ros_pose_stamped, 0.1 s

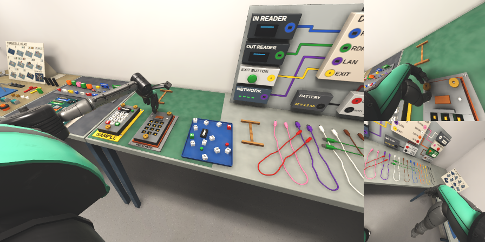R 288 -398 363, -1 1 -100, 94 -34 -1, 96, tips 15 -12 123, 21 106 124, 4 106 125, -13 107 122, -28 104 102. L 551 521 58, 0 -2 -100, -80 -59 1, 28, tips 15 -26 124, 24 -68 125, 6 -69 125, -10 -41 62, -21 -40 56. Base. Camera 96 47 506, 64 43 -64, 54 -84 -3
right_pose: {position: {x: 0.2885, y: -0.3976, z: 0.3629}, orientation: {x: -0.817, y: -0.576, z: 0.002, w: 0.005}}
right_gripper: {position: 0.0960}
right_thumb: {thumb_x: 0.0150, thumb_y: -0.0120, thumb_z: 0.1231}
right_index: {index_x: 0.0211, index_y: 0.1057, index_z: 0.1242}
right_middle: {middle_x: 0.0040, middle_y: 0.1063, middle_z: 0.1253}
right_ring: {ring_x: -0.0125, ring_y: 0.1067, ring_z: 0.1216}
right_little: {little_x: -0.0281, little_y: 0.1044, little_z: 0.1022}
left_pose: {position: {x: 0.5513, y: 0.5208, z: 0.0584}, orientation: {x: 0.893, y: -0.451, z: 0.005, w: 0.006}}
left_gripper: {position: 0.0282}
left_thumb: {thumb_x: 0.0153, thumb_y: -0.0255, thumb_z: 0.1241}
left_index: {index_x: 0.0243, index_y: -0.0685, index_z: 0.1253}
left_middle: {middle_x: 0.0058, middle_y: -0.0690, middle_z: 0.1247}
left_ring: {ring_x: -0.0102, ring_y: -0.0410, ring_z: 0.0621}
left_little: {little_x: -0.0215, little_y: -0.0396, little_z: 0.0565}
base: {forward: 0.0000, left: 0.0000, turn_left: 0.000}

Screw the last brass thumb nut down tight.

right_pose: {position: {x: 0.2887, y: -0.3980, z: 0.3624}, orientation: {x: -0.817, y: -0.576, z: 0.002, w: 0.005}}
left_pose: {position: {x: 0.5528, y: 0.5222, z: 0.0591}, orientation: {x: 0.978, y: -0.208, z: 0.001, w: 0.004}}
left_gripper: {position: 0.0289}
left_thumb: {thumb_x: 0.0154, thumb_y: -0.0258, thumb_z: 0.1242}
left_index: {index_x: 0.0243, index_y: -0.0690, index_z: 0.1254}
left_middle: {middle_x: 0.0062, middle_y: -0.0686, middle_z: 0.1251}
left_ring: {ring_x: -0.0102, ring_y: -0.0411, ring_z: 0.0636}
left_little: {little_x: -0.0215, little_y: -0.0397, little_z: 0.0581}
base: {forward: 0.0000, left: 0.0001, turn_left: 0.000}
